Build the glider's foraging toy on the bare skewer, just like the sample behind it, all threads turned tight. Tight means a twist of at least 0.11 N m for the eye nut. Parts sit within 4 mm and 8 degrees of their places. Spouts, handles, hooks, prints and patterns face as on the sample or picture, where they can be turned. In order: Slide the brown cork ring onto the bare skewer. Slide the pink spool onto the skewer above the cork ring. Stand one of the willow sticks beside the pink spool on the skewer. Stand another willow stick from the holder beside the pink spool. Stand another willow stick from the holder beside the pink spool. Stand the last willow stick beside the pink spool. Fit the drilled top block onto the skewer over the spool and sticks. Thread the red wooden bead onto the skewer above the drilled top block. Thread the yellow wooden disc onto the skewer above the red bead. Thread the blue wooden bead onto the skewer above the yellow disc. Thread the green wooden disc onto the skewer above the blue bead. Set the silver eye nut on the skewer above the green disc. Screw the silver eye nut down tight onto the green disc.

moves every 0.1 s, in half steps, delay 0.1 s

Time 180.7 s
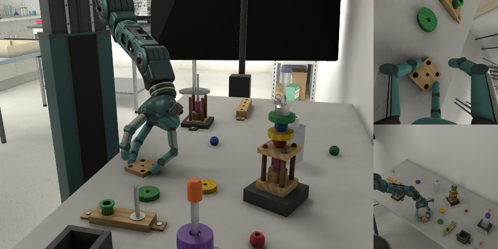C519 R473583439459576450409468525062t500459652i531518651m465520652e450506524

R503452509500496500500t500511498i495497499m511493498
R510434522500492500500
R522434551500490500500m512493497
R533446577500488500500t500509498i501500500
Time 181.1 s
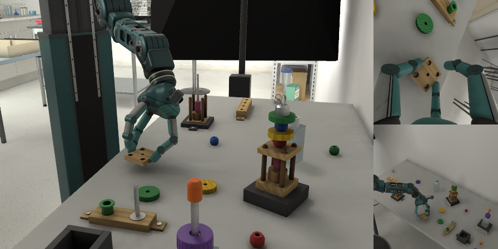C519 R473575441461576449408468523055t500460652i524514650m465520652e447508530

R538454593500488500500t500508499i502501501m510494498
R540456596499486502500t500507498i503502501
R540456596501486502500m509495498
R540456594502488501500t500507498
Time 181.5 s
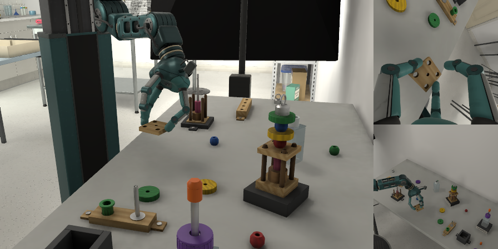C519 R481564458466576445406468514057t500460653i525515650m465520652e443513543

R540456594500488500500t500508499i499500500m510494498
R540456594500488500500t500509498i498499499m512493497
R538456593500488500500t500510498i497498499
R539456591502488501500i498499499
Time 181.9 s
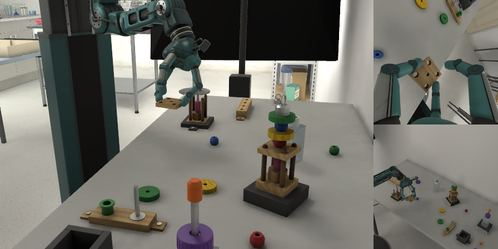C519 R490555478471576442405468505057t500460652i526515650m465520652e438514552

R540456594502486501500t500509498
R540456594500486500500t500508498i501501500m511494497
R540456594500488500500i502501501m510495498
R541458592500488500500
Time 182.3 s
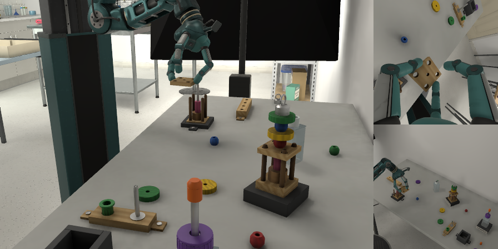C519 R498545497477576439405468496055t500460652i524514649m465520652e436514555

R537472583502488501500
R531490570502490501500m511494497
R518508543
R509520517
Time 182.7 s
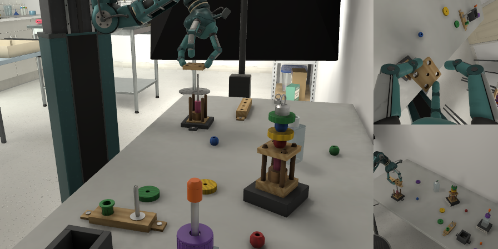C519 R505540514482576438406468488057t500460652i526515650m465520652e438514556

R502518501
hold
Rt500509498i499500500
hold
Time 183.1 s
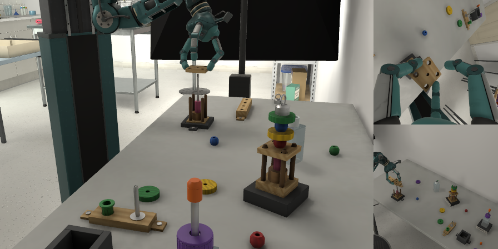C519 R506542516482576438406468488057t500460652i526515650m465520652e438514556

R499502502
R501506502500498500500
R501514502
R499518502t500508498i501501500m510495498
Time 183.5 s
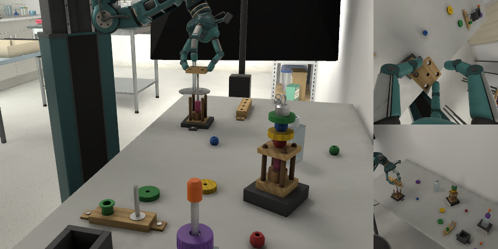C519 R507543516483576438406468487056t500460652i525514650m465520652e438514556

R500522500m510495498
R500532500t500507498m509495498
R500546500t500508498m510495498
R498558499t500509498i498499499m512494497
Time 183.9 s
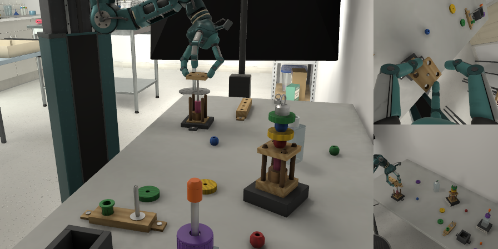C519 R507549517482576438406468487057t500460652i526515650m465520652e437514557

R500562500m513494497
R500550500t500510498m513494497
R500534500m513494497
R500524500m512494497
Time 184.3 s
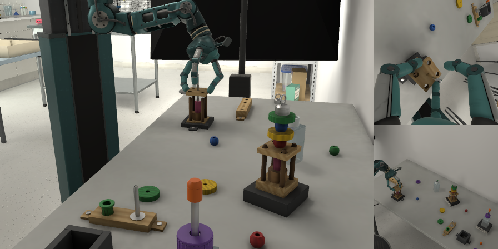C519 R507560516482576438406468487056t500460652i524514649m465520652e435514557

R498522499
R500520500
R500516500
R500510500
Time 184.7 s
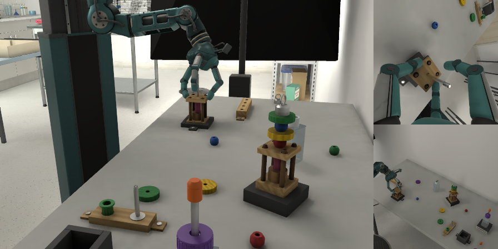C519 R507564516482576438406468487056t500460652i524514649m465520652e434514557

hold
hold
R500500500t500507499m509496498
R500498500t500502499m503498499
Rt500499500i501500500m499500500
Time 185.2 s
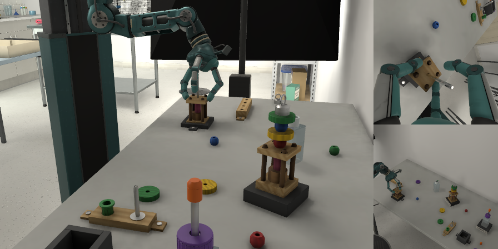C519 R507565516483576438406468487056t500460652i524514649m465520652e434514557

R500498500t500499500i501501500m499501500
R500496500t500499500i502501500m499501500
R500494500t500498500i503502500m498501500
R500486500t500494500i508504501m495503500
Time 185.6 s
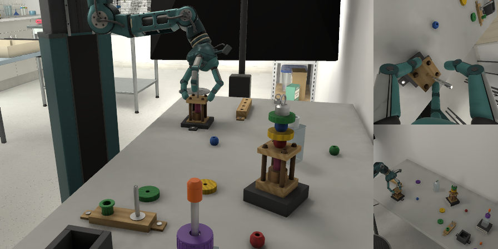C519 R507565516483577438406468487059t500458652i525515649m463521652e434514557

R500472500i512507502
R500444500t500497500i512507502m497502500
R500420500
R500408500500494500500i505503501
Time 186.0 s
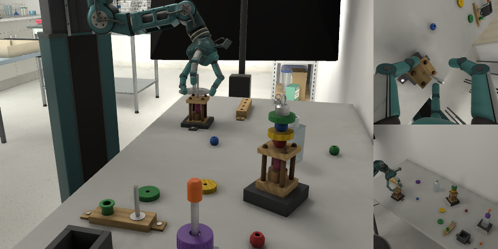C519 R507559516483577438406468486074t500453652i536521651m459524652e434514557

R502410501499486502500
R516436503499476502500
R532466506502468501500
R547494510502464501500
